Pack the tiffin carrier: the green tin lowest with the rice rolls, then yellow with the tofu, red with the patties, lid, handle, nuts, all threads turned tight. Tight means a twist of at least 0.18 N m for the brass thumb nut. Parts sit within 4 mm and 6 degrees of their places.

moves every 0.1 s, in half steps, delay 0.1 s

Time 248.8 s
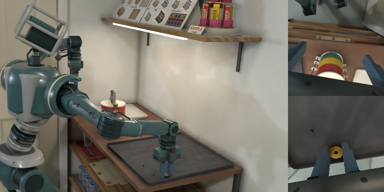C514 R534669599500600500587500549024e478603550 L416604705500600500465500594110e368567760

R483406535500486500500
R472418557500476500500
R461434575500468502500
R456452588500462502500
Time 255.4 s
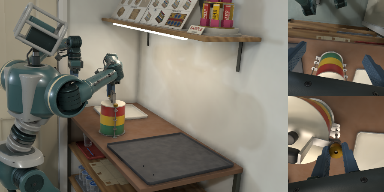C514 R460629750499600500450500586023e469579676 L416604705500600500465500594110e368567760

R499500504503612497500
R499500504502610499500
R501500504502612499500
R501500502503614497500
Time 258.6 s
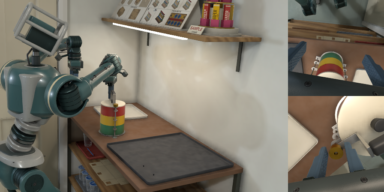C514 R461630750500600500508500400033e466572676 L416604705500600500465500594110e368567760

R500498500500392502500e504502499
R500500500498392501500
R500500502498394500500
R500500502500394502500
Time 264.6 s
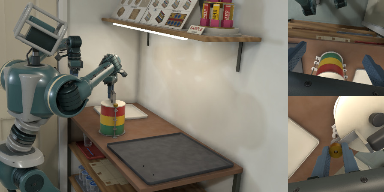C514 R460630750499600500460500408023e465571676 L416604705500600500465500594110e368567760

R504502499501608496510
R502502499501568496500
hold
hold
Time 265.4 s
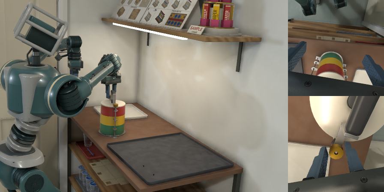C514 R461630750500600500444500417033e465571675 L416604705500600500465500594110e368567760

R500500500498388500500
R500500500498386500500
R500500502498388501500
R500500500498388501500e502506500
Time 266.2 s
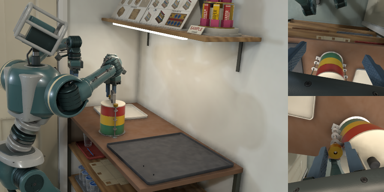C514 R461630750500600500588500453033e467575676 L416604705500600500465500594110e368567760

R500500500500386502500
R500500500500388500500
R500500500500386500500
R500500502498386501500
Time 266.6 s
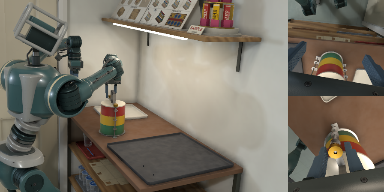C514 R461630750500600501594500534033e469576675 L416604705500600500465500594110e368567760

R500500500498388501500
R498500500498386501500
R500500500500388502500
R500500500500386502500
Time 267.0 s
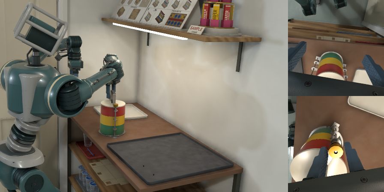C514 R461630750500600500538500593033e469578676 L416604705500600500465500594110e368567760

R500500500498386500500
R500500500498386500500
R500500500498388501500
R500500500498386501500
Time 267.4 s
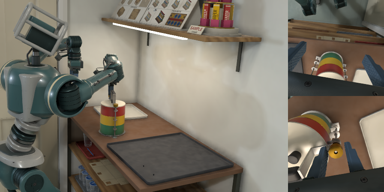C514 R461630750500600500456500590033e469580676 L416604705500600500465500594110e368567760

R500500500500388502500
R500500500500386502500
R500500500498394500500
R500500500498434500500
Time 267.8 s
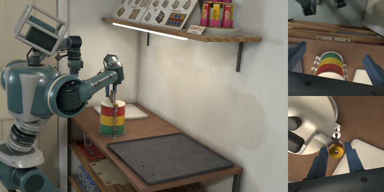C514 R461630750500600500405500530033e470581676 L416604705500600500465500594110e368567760

R500500500500474500500
hold
hold
R500500500500502500467
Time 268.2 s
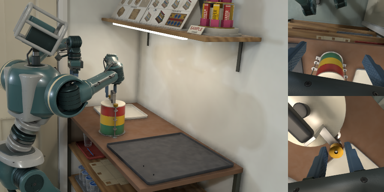C514 R461630750500600501402500519033e470581676 L416604705500600500465500594110e368567760

hold
hold
hold
R500500500500508500500
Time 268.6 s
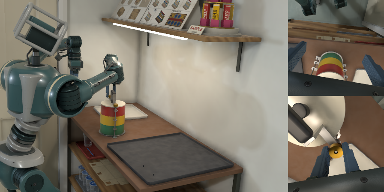C514 R461630750500600501402500519025e470581676 L416604705500600500465500594110e368567760

R500500500500546500500e496490501
R500500500500588498500
R500500500500608498500
R500500500500612498500
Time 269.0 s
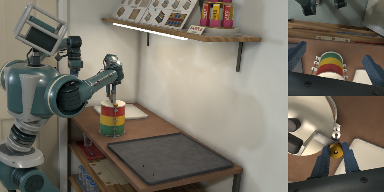C514 R461630750500600500425500567025e469580676 L416604705500600500465500594110e368567760

R500500500502614499500
R500500500502614499500
R500500500502614499500
R500500500502614499500
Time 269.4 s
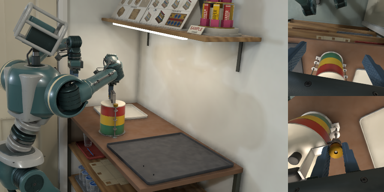C514 R461630750500600500500500600025e469579676 L416604705500600500465500594110e368567760

R500500500502612499500
R500500500502606499500
R500500500502582499500
R500500500500554498500
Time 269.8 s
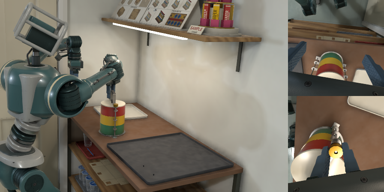C514 R460630750500600500567500574025e469578676 L416604705500600500465500594110e368567760

R500500500500542498500
R500500500500538498500
R502500500502536500500e500492500
R502500500502542499500
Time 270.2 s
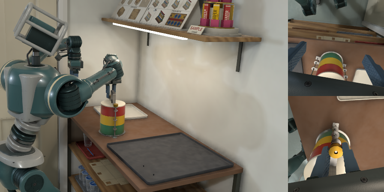C514 R460630750500600500586500551025e468577676 L416604705500600500465500594110e368567760

R502500500502568499500
R502500500500596498500
R502502500500610498500
R502502500500608498500
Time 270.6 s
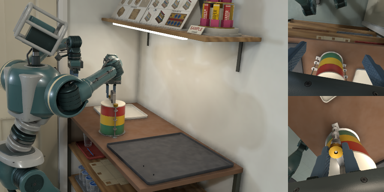C514 R460630750499600500599501490025e468576676 L416604705500600500465500594110e368567760

R502502500500582498500
R502502500501554496500
R502502500501540496500
R502502500500538498500
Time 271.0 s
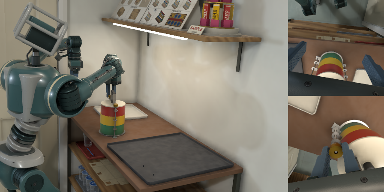C514 R460630750500600501584501445025e468575675 L416604705500600500465500594110e368567760

R502502500500538500500
R502502500500542498500
R502502500500568498500
R502502500500596498500e489486502
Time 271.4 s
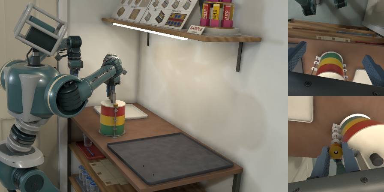C514 R460630750500600500558500418025e467574676 L416604705500600500465500594110e368567760

R502502500500610498500
R502502500500614498500
R502502500502614499500
R502502499502612499500
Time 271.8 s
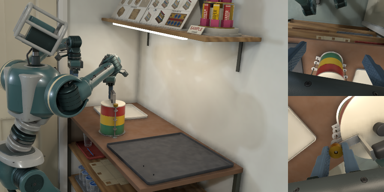C514 R460630750500600500480500402025e466571676 L416604705500600500465500594110e368567760

R502502499500614498500
R502502499500606498510
R502502499500568498509
hold
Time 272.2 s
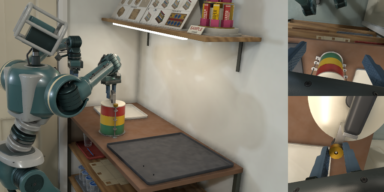C514 R461630750500600500421500438034e465570675 L416604705500600500465500594110e368567760

hold
R498500501500492500500
R500500500500454500500
R500500500498412501500
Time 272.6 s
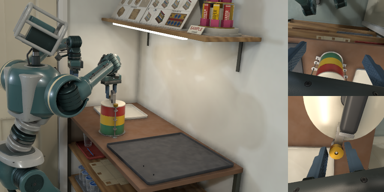C514 R461630750500600501429501429033e465570675 L416604705500600500465500594110e368567760

R500500500498392501500
R500500502498386501500
R500500500498386501500
R498500500500386502500
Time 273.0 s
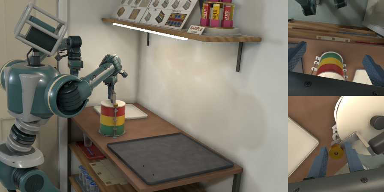C514 R461630750500600500503500400033e466573676 L416604705500600500465500594110e368567760

R498500500500386502500
R500500500500388502500
R502500500500386500500
R500500500500386500500
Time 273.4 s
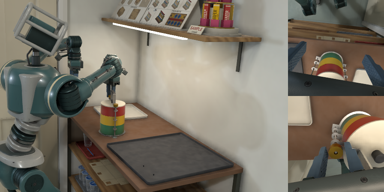C514 R461630750500600500576500436033e468575675 L416604705500600500465500594110e368567760

R500500500498386501500
R500500500498388501500
R500500502498386501500
R500500500500388500500e502500500
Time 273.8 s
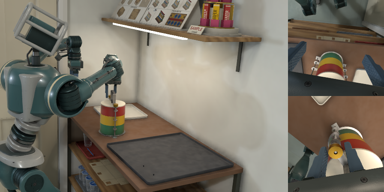C514 R461630750500600500599500514033e468577676 L416604705500600500465500594110e368567760

R498500500500386500500
R500500500498388501500
R500500500498386501500
R500500500498386501500
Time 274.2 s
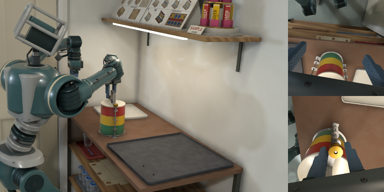C514 R461630750500600500556500583033e469578676 L416604705500600500465500594110e368567760

R500500500500388502500
R500500500500388502500
R500500500498386500500
R500500500498386500500
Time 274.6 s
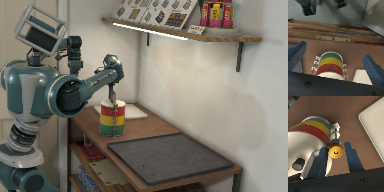C514 R461630750500600500476500597033e469579676 L416604705500600500465500594110e368567760

R500500500498388501500
R500500500498388501500
R500500500500386502500
R500500500500394500500
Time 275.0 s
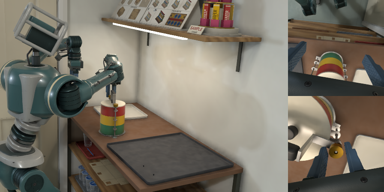C514 R460630750500600500412500547033e470581676 L416604705500600500465500594110e368567760

R500500500500434500500
R500500500498476500500
hold
hold
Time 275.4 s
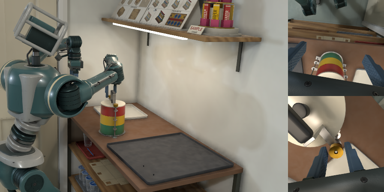C514 R461630750500600500402500519033e470581676 L416604705500600500465500594110e368567760

R500500500500502500467
hold
hold
hold
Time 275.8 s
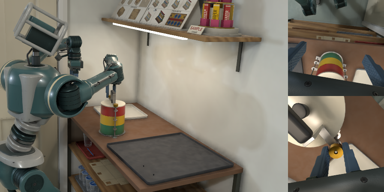C514 R461630750500600500402500519025e470581676 L416604705500600500465500594110e368567760

R500500500500506500500
R500500500502546500500
R500500500502588499500
R500500500502610499500
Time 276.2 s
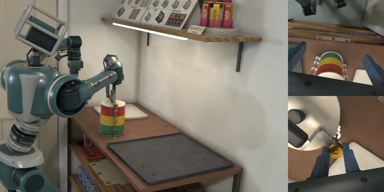C514 R461630750500600500413500550025e470581676 L416604705500600500465500594110e368567760

R500500500502614499500e498488500
R500500500502614499500
R500500500502614499500
R500500500502612500500
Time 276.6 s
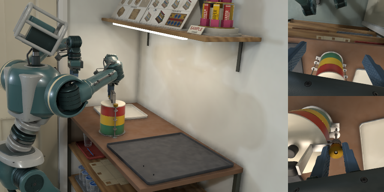C514 R461630750500600500479500598025e469579676 L416604705500600500465500594110e368567760

R500500500502614500500
R500500500502614499500
R500500500502614499500
R500502500502612499500
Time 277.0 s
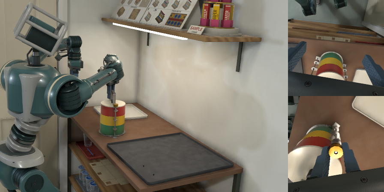C514 R460630750500600500559500581025e469578676 L416604705500600500465500594110e368567760

R500502500502612499500
R502502500500612498500e492484498
R502502500500614498500
R502502500501614496500
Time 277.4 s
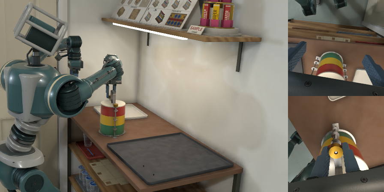C514 R460630750499600500599501511025e468576676 L416604705500600500465500594110e368567760

R502502500501612496500
R502502500501614496500
R502502500501614496500
R502502500501612496500
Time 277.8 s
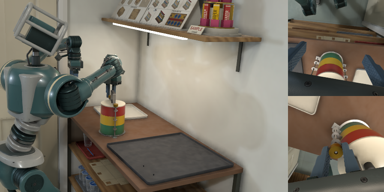C514 R460630750499600500575501434025e467574676 L416604705500600500465500594110e368567760

R502502500501614496500
R502502500500614498500
R502502500500612498500
R502502500500614498500
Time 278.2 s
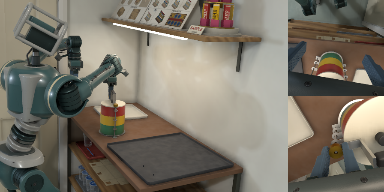C514 R460630750499600500501500400025e466572676 L416604705500600500465500594110e368567760

R502502499500614498500
R502502499503612497500
R502502499501606496510
R502502499500568498508
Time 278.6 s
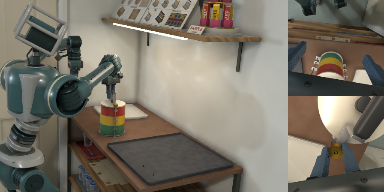C514 R461631750500600500427500431030e465571676 L416604705500600500465500594110e368567760

hold
R500500502500504500500
R500500502500492500500
R498500500500452500500
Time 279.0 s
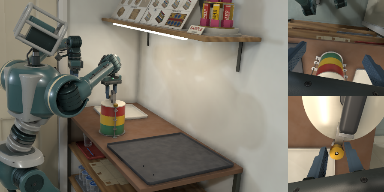C514 R461631750500600500421500438033e465571676 L416604705500600500465500594110e368567760

R498498500500412502500
R500500500498392501500
R500500500498386501500
R500500500500386502500
